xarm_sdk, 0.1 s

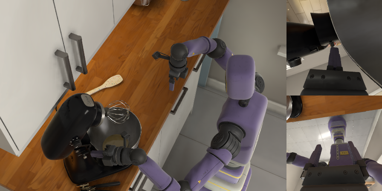R 327 28 285, 0 0 -100, 0 -100 0, 68. L 482 423 205, 93 21 -31, -35 19 -92, 0. Camera 39 930 1534, 25 -51 -82, -90 -44 1
right.set_servo_cartesian([326.7, 27.7, 285.1, 179.9, 0.1, 0.0])
right.set_gripper_position(850)
left.set_servo_cartesian([481.8, 422.7, 205.4, -108.8, 14.7, -81.9])
left.set_gripper_position(0)

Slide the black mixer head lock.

right.set_servo_cartesian([327.2, 27.6, 285.0, 179.9, 0.1, 0.0])
left.set_servo_cartesian([493.8, 440.4, 203.5, -109.4, 14.1, -81.2])
